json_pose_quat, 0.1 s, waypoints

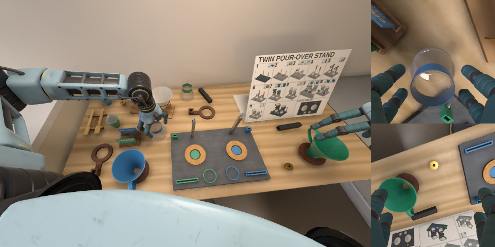R 364 -377 1021, 0 0 -100, 0 100 0, 112, tips 19 -66 131, 19 66 131, -19 66 131, -19 -66 131. L 381 202 852, 0 0 -100, 89 -45 1, 71, tips 18 44 131, 19 -44 132, -19 -44 132, -19 44 131. Base. Head 12 57. Camera 121 13 1334, 53 11 -84, 20 -98 0
{"right": {"position": [0.364, -0.377, 1.021], "rotation": [0.001, 0.000, -1.000, 0.000], "gripper": 0.112, "thumb": [0.019, -0.066, 0.131], "index": [0.019, 0.066, 0.131], "middle": [-0.019, 0.066, 0.131], "ring": [-0.019, -0.066, 0.131]}, "left": {"position": [0.381, 0.202, 0.852], "rotation": [0.003, 0.851, 0.525, 0.001], "gripper": 0.071, "thumb": [0.018, 0.044, 0.131], "index": [0.019, -0.044, 0.132], "middle": [-0.019, -0.044, 0.132], "ring": [-0.019, 0.044, 0.131]}, "base": [0.000, 0.000, 0.000], "head": [0.202, 1.001]}

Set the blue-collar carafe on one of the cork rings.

{"right": {"position": [0.364, -0.378, 1.021], "rotation": [0.000, 0.000, -1.000, 0.001]}, "left": {"position": [0.381, 0.202, 0.851], "rotation": [0.003, 0.851, 0.525, 0.002], "gripper": 0.052, "thumb": [0.018, 0.033, 0.131], "index": [0.019, -0.034, 0.132], "middle": [-0.019, -0.033, 0.132], "ring": [-0.019, 0.033, 0.131]}, "head": [0.203, 0.997]}
